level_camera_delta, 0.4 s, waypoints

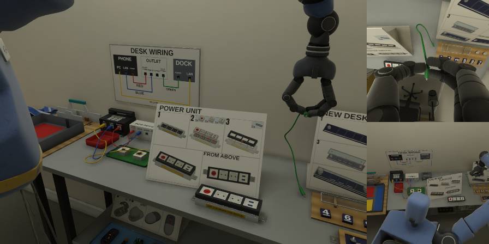R 379 287 762, 1 100 1, 93 0 -36, 1, tips 0 -14 158, 15 6 160, -15 13 161. Base. Camera 593, 0 38 92, 100 0 0

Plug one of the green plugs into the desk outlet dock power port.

R497401497499517501499t500506497i500494496m500494497 B500500500
